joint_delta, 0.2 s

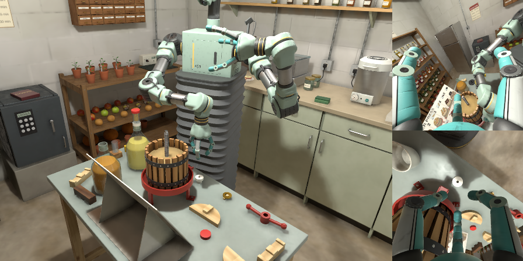R joints 66 -4 -89 84 -151 110 162, 416 120 160, 2 0 -100, 32 95 1, 47, tips 0 -31 147, 27 15 147, -27 16 147. L joints 55 37 0 105 -90 102 -139, 446 179 637, 4 -100 -7, -99 -5 10, 142, tips 0 82 147, 71 -41 147, -71 -41 147. Torso joints 492. Base. Camera 1430 562 806, -82 -37 -43, -42 91 2

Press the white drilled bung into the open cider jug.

R449489492432487451493501t500499500i500500500m500500500 L500500501500500500500500 B500500500
